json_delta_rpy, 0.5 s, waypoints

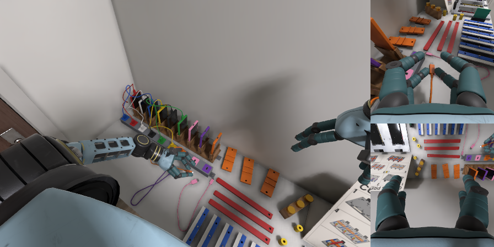R 453 -109 427, 0 0 -100, 0 100 0, 112, tips 19 -66 131, 19 66 131, -19 66 131, -19 -66 131. L 373 207 100, 30 -83 -47, -94 -34 -1, 29, tips 19 23 131, 19 -23 131, -19 -13 130, -19 12 130. Base. Camera 116 45 773, 52 36 -78, 57 -82 0

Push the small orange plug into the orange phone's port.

{"right": {"position": {"x": 0.2, "y": 0.1, "z": 0.0}, "rotation": {"roll": 0.1, "pitch": 0.0, "yaw": 0.0}}, "left": {"position": {"x": 26.5, "y": -24.1, "z": 75.0}, "rotation": {"roll": 26.2, "pitch": 8.5, "yaw": -13.0}, "index": {"index_x": 0.0, "index_y": -0.1, "index_z": -0.1}, "middle": {"middle_x": -1.5, "middle_y": 7.5, "middle_z": -2.9}, "ring": {"ring_x": -1.0, "ring_y": -7.6, "ring_z": -2.9}}}
